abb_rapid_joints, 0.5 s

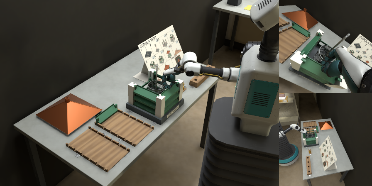R joints -9 43 112 26 -65 39, 422 -407 182, 2 11 -99, 94 -33 -2, 4, tips 15 36 124, 24 55 125, 6 55 125, -10 43 56, -22 41 51. Torso joints 458. Base. Camera 123 1088 1222, 24 -77 -58, -95 -31 1
MoveAbsJ [-8.6,42.7,112.3,26.0,-65.1,38.9], vmax, fine, tool0;
g_MoveTo 4.1;
Set_thumb [14.7,36.1,124.2];
Set_index [23.6,55.2,125.3];
Set_middle [6.1,55.2,125.1];
Set_ring [-9.9,42.8,55.6];
Set_little [-21.7,41.4,50.9];
Set_torso [458.2];
Set_base [0.0,0.0,0.0];

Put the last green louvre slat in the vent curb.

MoveAbsJ [2.2,17.0,115.6,-3.3,-84.4,38.3], vmax, fine, tool0;
g_MoveTo 14.4;
Set_thumb [14.7,32.1,124.2];
Set_index [23.5,62.0,125.5];
Set_middle [6.3,61.9,125.2];
Set_ring [-9.8,40.4,63.2];
Set_little [-21.8,40.1,57.0];
Set_base [-0.2,-0.2,0.0];
